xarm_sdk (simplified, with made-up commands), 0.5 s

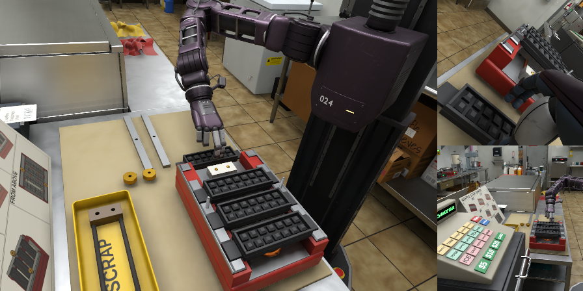R 367 -171 49, 5 13 -99, 34 93 15, 52, tips 12 7 104, 20 71 105, 5 72 105, -8 34 55, -18 33 50. Base. Camera 797 207 484, -62 -51 -60, -70 71 11
arm.set_servo_cartesian([367.4, -170.8, 48.8, 171.7, 0.2, 159.6])
arm.set_gripper_position(545)
arm.move_thumb(12.5, 7.0, 104.3)
arm.move_index(19.9, 71.1, 105.3)
arm.move_middle(5.1, 71.5, 105.3)
arm.move_ring(-8.1, 34.0, 55.4)
arm.move_little(-17.5, 32.9, 49.8)
base.move(0.0, 0.0, 0.0)

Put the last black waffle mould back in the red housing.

arm.set_servo_cartesian([368.6, -170.4, 27.2, 171.8, 0.2, 159.6])
arm.set_gripper_position(548)
arm.move_thumb(12.5, 7.5, 104.0)
arm.move_index(20.0, 71.6, 105.3)
arm.move_middle(5.1, 71.4, 105.3)
arm.move_ring(-8.0, 34.3, 54.7)
arm.move_little(-17.3, 32.8, 49.8)
base.move(0.1, 0.0, 0.0)
